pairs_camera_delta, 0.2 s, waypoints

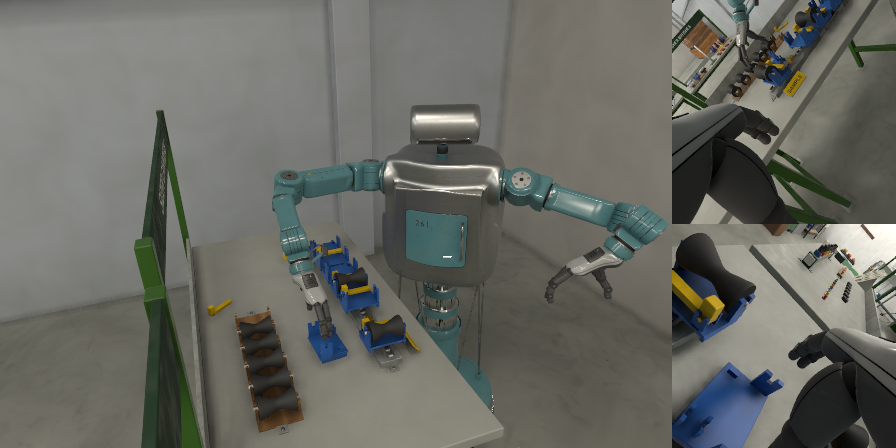R -47 259 1247, 5 91 41, 38 36 -85, 96, tips 15 -21 118, 21 114 119, 4 115 120. L 581 175 1128, 5 91 42, 100 -3 -6, 96, tips 15 22 118, 21 -115 119, 5 -115 120. Base. Camera 849, -5 -91 -42

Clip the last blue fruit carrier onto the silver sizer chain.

R: position x=+0 y=+8 z=+4 rotation rx=+0.0 ry=+0.0 rz=+0.1 thumb thumb_x=+0 thumb_y=+0 thumb_z=+0 index index_x=+0 index_y=+0 index_z=-1 middle middle_x=+0 middle_y=+1 middle_z=+0 | L: position x=+0 y=+0 z=+0 thumb thumb_x=+0 thumb_y=+0 thumb_z=+0 index index_x=+0 index_y=+0 index_z=+0
